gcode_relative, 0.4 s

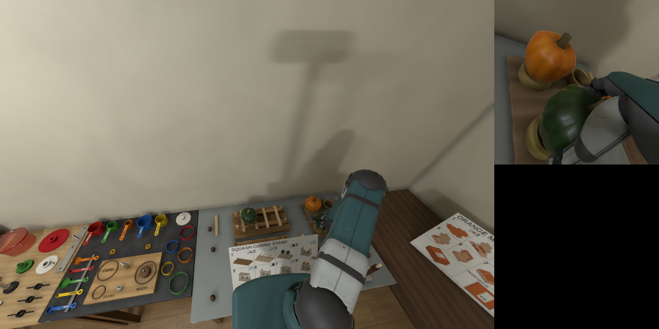R 478 -329 103, 4 -4 -100, 77 -63 5, 90, tips 15 -2 124, 21 105 121, 4 102 126. Base. Camera 23 166 1033, 73 -6 -68, -8 -100 0

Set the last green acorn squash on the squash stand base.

G91 G1 X17.5 Y64.5 Z33.9 A0.0 B0.0 C6.7 S76.2
M100 (thumb) 0.7 1.5 0.0
